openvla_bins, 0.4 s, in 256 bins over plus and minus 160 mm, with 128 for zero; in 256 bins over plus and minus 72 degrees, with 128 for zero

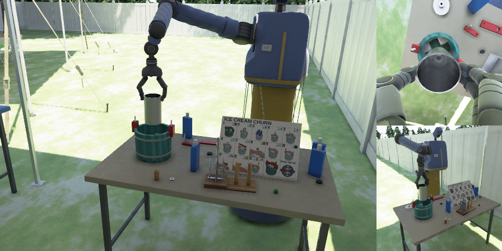R -196 -158 1750, -1 94 35, 100 1 0, 87, tips 0 -57 177, 15 52 178, -15 52 178. Base. Camera 822, 1 -94 -35

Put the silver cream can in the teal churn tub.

126 181 148 128 128 128 120 128 128 128 128 128 128 128 128 128 128 128 128
